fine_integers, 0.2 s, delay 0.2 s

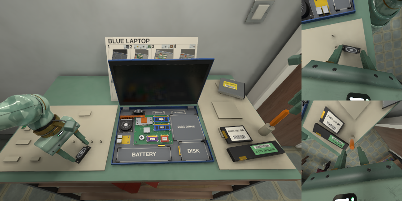R 423 -473 181, 0 -1 -100, 84 -55 0, 34. L 344 254 43, -14 -31 -94, -91 41 0, 56. Base. Head -1 47. Camera 151 -1 509, 68 -1 -73, -1 -100 0
42280,-47340,18052,27617,14887,-86,3423,34426,25364,4331,15355,-23862,2670,5580,0,0,0,-136,8251

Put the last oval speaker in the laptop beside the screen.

42281,-47338,18050,27624,14889,-97,3423,34499,25386,2781,15356,-23858,2664,5580,-4,0,1,-159,8262
